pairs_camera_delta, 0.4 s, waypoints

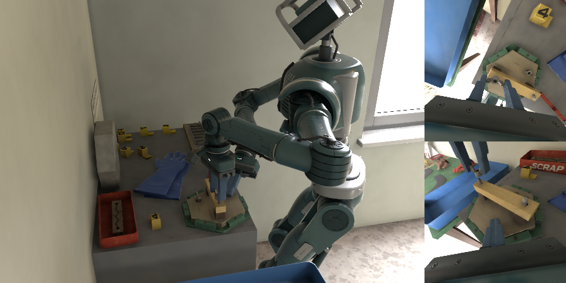R 52 155 1231, -38 82 -43, -89 -19 41, 0. L 15 138 1106, 2 90 43, -45 -38 81, 37. Base. Camera 716, -1 -90 -44

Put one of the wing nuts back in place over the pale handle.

R: position x=-1 y=+6 z=+4 rotation rx=+1.0 ry=+0.4 rz=-0.3 | L: position x=+3 y=+7 z=+5 rotation rx=+0.1 ry=+0.0 rz=-0.1 grip=-37 | base forward=+0 left=+0 turn_left=+0.0
